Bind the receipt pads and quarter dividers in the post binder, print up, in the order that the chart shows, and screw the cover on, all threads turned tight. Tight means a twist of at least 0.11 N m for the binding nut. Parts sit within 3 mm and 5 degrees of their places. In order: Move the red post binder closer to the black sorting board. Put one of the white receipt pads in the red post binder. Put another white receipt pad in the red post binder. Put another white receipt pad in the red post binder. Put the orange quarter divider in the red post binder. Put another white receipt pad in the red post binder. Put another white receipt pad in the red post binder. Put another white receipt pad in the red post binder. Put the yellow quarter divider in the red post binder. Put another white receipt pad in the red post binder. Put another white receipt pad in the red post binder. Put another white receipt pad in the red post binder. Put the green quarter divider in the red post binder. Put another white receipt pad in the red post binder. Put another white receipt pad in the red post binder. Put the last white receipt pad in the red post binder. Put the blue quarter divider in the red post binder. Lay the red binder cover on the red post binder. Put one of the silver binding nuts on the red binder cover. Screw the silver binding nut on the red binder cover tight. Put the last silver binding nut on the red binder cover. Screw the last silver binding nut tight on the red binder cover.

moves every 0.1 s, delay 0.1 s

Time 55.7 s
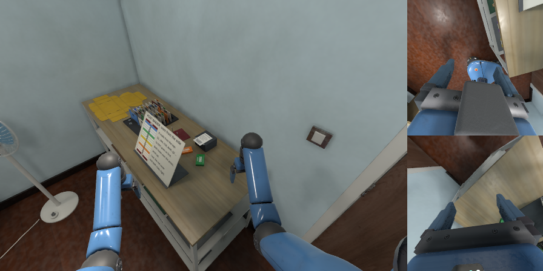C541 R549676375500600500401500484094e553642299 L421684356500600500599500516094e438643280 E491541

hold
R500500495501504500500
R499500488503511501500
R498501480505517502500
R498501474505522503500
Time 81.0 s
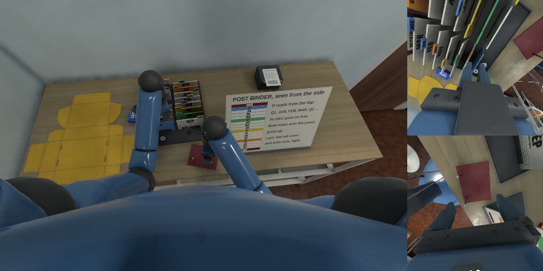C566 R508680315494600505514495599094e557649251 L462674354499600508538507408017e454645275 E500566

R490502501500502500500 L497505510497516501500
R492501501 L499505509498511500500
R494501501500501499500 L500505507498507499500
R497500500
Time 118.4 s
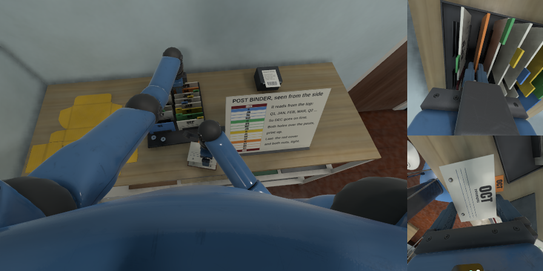C566 R509694315500600499517501599089e556649252 L473693399499600505515505401007e462612320 E500566

R499500500
hold
hold
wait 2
R500509500
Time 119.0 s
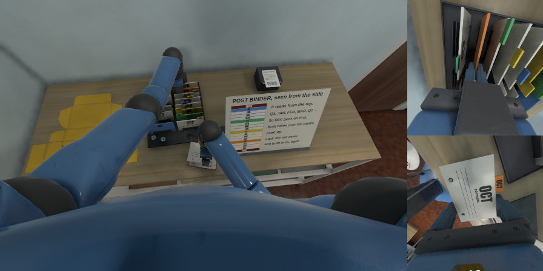C566 R509694315500600499517501599089e556649252 L473693399499600505515505401007e462612320 E500566

R500519500
R500528500
R500535500
R500525500
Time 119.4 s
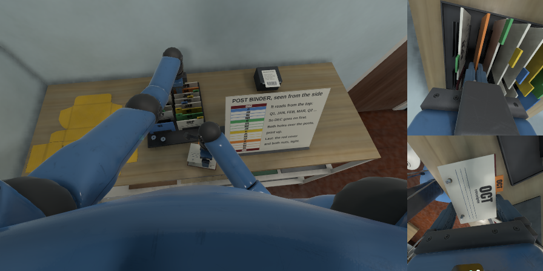C566 R508701315499600498517502599089e556649252 L473693399499600505515505401007e462612321 E500566

R500514500500500500510
R500506499
hold
hold
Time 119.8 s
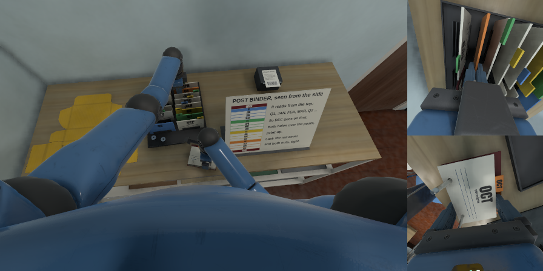C566 R508708315500600499517501599089e556649251 L473693399499600505515505401007e462612320 E500566

R500500500
hold
R500499500 L500499500
R500495500 L500495500
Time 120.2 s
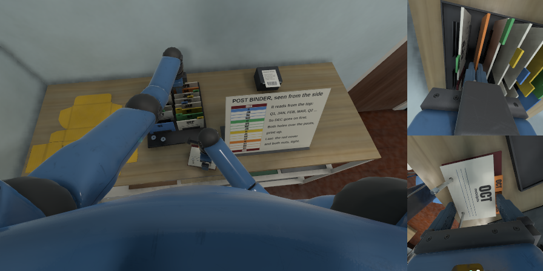C566 R508708315500600499517501599094e556649251 L473693399499600505515505401007e462612320 E500566

R500490499500500501500 L500489500
R500486495499498503500 L500481500
R500483491497496505500 L500474499
R500481491497491507500 L500466499
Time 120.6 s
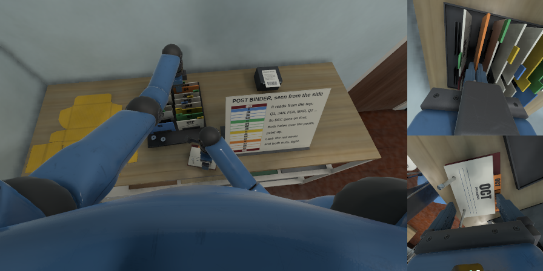C566 R508705314498600498515502599094e557649250 L473688399499600505515505401007e462614319 E500566

R501480492499486508500 L500462499501500500500
R502481494501483508500 L500465496506500500500
R501483496503481508500 L500471492511501500500
R500483499506480509500 L500476487515500500500
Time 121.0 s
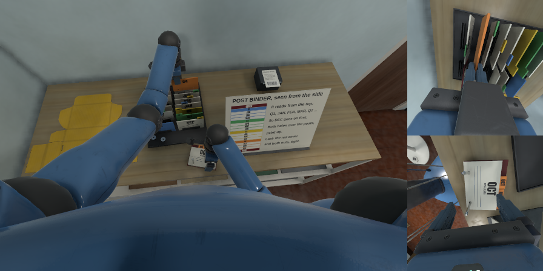C566 R509696310487599495496505600094e559649247 L473673399499600509515509402007e461620314 E500566

R499483500508479510500 L501478481518498499500
R499482501510479511500 L501480476519497497500
R498481502513478513500 L502483465515493493500
R495479504517476515500 L504487452510488488500
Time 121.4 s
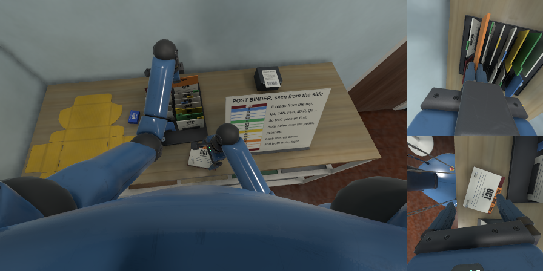C566 R509689310473596500465490593094e562649242 L473663391501594535518534408007e460635296 E500566

R492477505520476516500 L507494441502483482500
R490477506522478517500 L508500435494480477500
R489477507523480517500 L508505432488479475500
R488477507525481517500 L509510431484478473500
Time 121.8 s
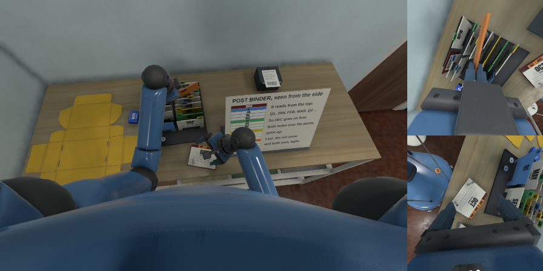C566 R506680312452587511444459572094e565648233 L475659370512590542543534416007e455645274 E500566

R487478507526482515500 L509514430481478473500
R486480507526484512500 L508515431479480473500
R485485507524485507500 L508515434477481473500
R485491507522487501500 L508515440477482473500
